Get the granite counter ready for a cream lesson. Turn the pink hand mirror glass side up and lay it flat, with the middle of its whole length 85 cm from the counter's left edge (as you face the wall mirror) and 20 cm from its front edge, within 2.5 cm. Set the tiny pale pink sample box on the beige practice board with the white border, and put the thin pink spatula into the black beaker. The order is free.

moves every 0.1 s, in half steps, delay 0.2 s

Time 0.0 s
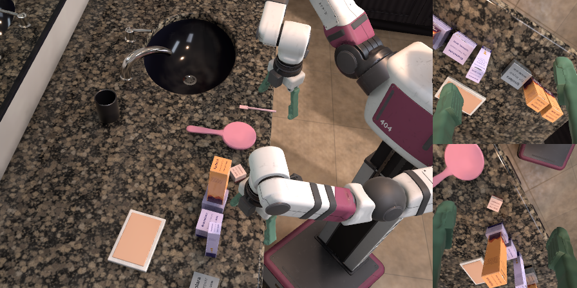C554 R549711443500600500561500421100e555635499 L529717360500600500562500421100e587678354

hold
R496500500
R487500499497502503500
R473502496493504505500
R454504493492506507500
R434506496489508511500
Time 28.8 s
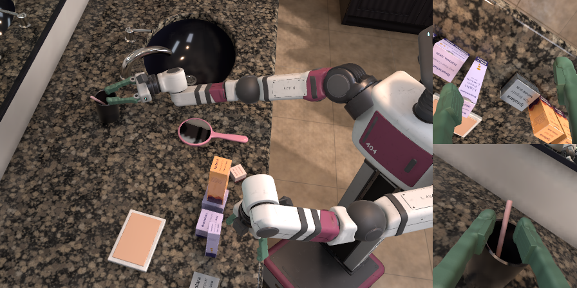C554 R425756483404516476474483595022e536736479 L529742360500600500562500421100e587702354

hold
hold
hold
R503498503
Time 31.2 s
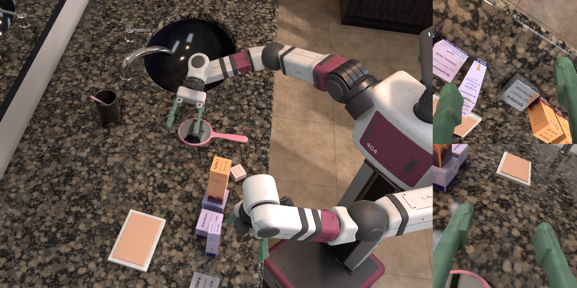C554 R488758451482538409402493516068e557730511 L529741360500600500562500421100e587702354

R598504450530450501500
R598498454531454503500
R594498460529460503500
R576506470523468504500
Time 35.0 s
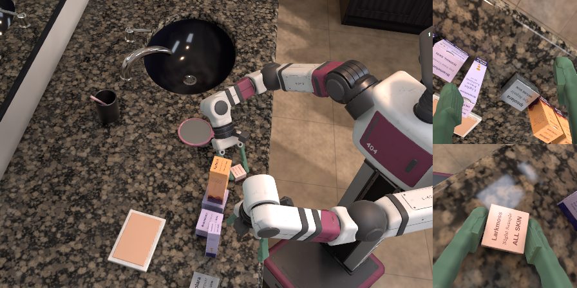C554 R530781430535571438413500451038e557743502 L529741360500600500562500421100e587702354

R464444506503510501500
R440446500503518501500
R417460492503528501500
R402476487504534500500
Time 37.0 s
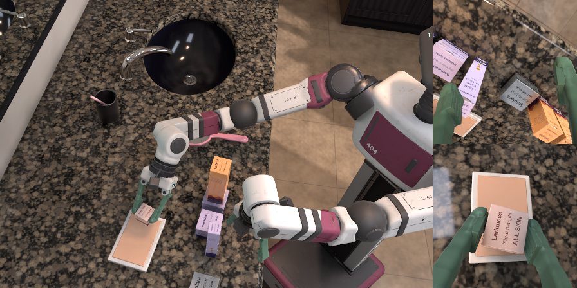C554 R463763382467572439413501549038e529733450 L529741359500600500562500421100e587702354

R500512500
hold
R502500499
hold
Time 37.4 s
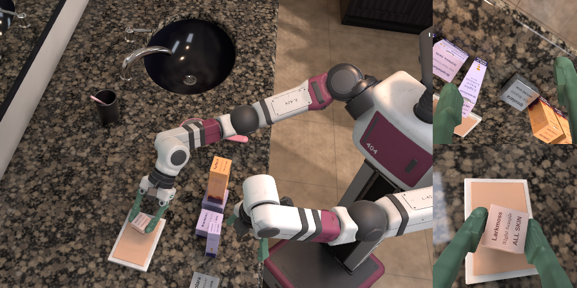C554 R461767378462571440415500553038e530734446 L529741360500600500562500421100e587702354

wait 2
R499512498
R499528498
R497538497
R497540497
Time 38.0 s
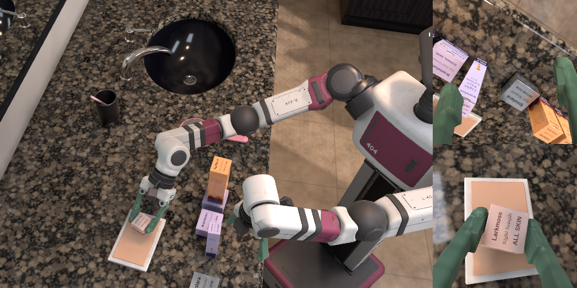C554 R462767378462571440415500553038e530734446 L529741360500600500562500421100e587702354

R497532497
R497522499500500500522
R500510500
hold
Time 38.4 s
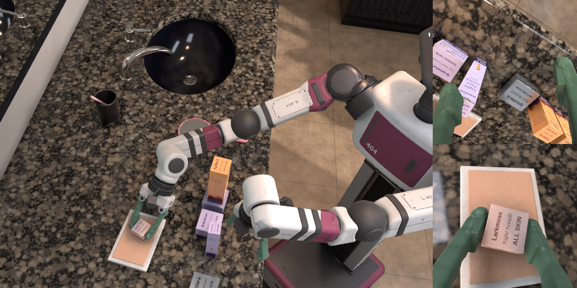C554 R461775378463571440415500553038e531735444 L529741360500600500562500421100e587702354

hold
hold
hold
hold
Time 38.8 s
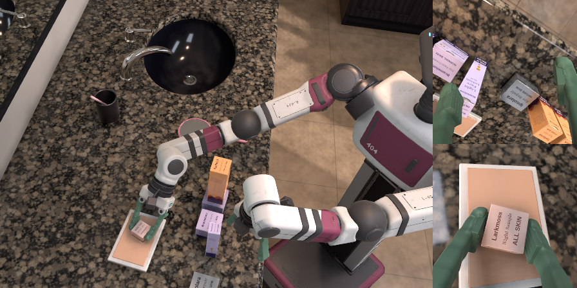C554 R461777378463571440415500553038e531735443 L529741360500600500562500421100e587702354

hold
hold
hold
hold
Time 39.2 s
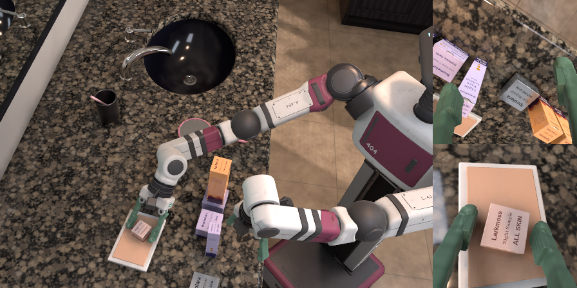C554 R461777378463571440415500553060e531735443 L529741360500600500562500421100e587702354

R501496502
R503488503
R506474509
R509460512
R511444517
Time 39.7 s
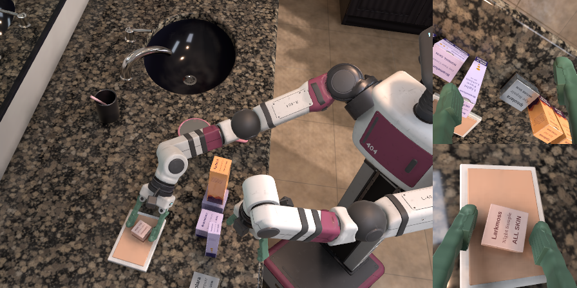C554 R461776378462571440415500553060e531735444 L529741360500600500562500421100e587702354

R508428520
R502422521
R495422519
R491434516
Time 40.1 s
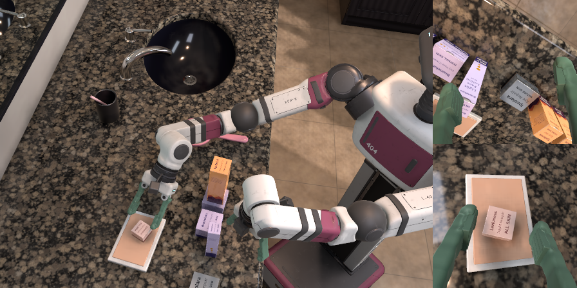C554 R463762382462571440415500553060e530735450 L529741360500600500562500421100e587702354

R490448513
R493466509
R498480505
R499490503
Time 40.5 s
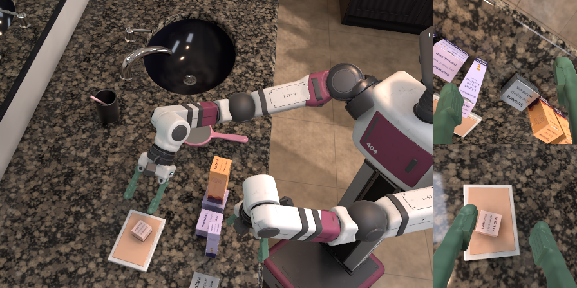C554 R461749386462571440415500553060e527728453 L529741360500600500562500421100e587702354

hold
hold
hold
hold
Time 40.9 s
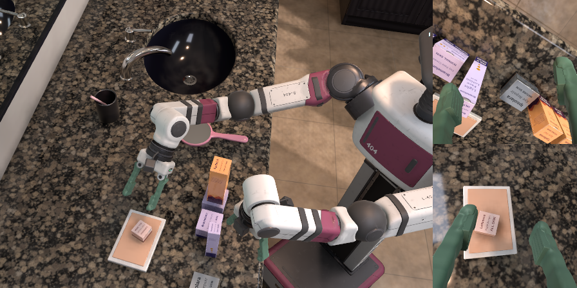C554 R461747386463571440415500553060e526727453 L529741360500600500562500421100e587702354

hold
hold
hold
hold
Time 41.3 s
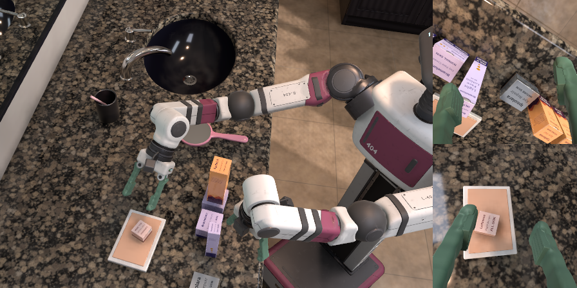C554 R461747386463571440415500553060e527727453 L529741360500600500562500421100e587702354

R500500500
hold
hold
hold
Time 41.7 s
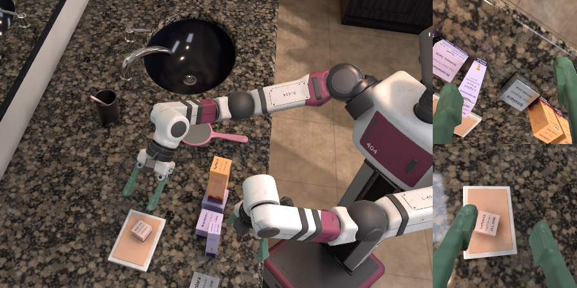C554 R461747386463571440415500553060e527727453 L529741360500600500562500421100e587702354

done
